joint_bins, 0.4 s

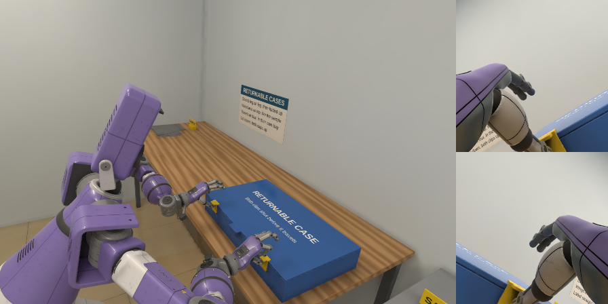R joints 111 71 -112 130 -46 -71 118, 561 -240 132, 89 0 -45, 45 0 89, 83, tips 15 -3 125, 24 95 125, 7 96 125, -10 40 66. L joints 105 53 -104 130 -39 -84 105, 567 141 133, 89 0 -46, -46 0 -89, 84, tips 14 3 124, 24 -95 126, 6 -96 125, -10 -40 66. Torso joints 320. Base. Camera 26 -839 789, 47 80 -37, 87 -49 6

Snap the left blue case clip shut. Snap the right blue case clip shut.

133 126 124 125 130 128 129 221 129 128 127 128 128 128 128 128 128 128 128 128 128 128 128 128 128 128 128 182 129 127 128 128 128 128 128 128 128 128 128 128 128 128 128 128
